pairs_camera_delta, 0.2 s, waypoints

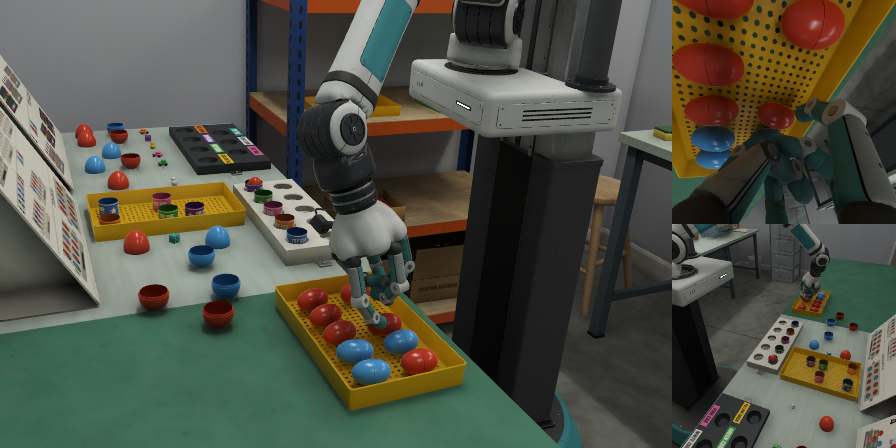R 73 111 968, 31 90 29, 92 -21 -32, 20, tips 0 29 98, 31 -10 147, 5 -12 115, -6 -11 115, -31 -10 147. Camera 527, 5 -92 -39

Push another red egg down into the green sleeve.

position x=-1 y=+13 z=+6 rotation rx=-0.1 ry=-0.1 rz=+0.1 grip=+2 thumb thumb_x=+0 thumb_y=-1 thumb_z=+2 index index_x=+0 index_y=+0 index_z=+0 middle middle_x=-13 middle_y=-1 middle_z=-13 ring ring_x=+13 ring_y=-2 ring_z=-12 little little_x=+0 little_y=+0 little_z=+0
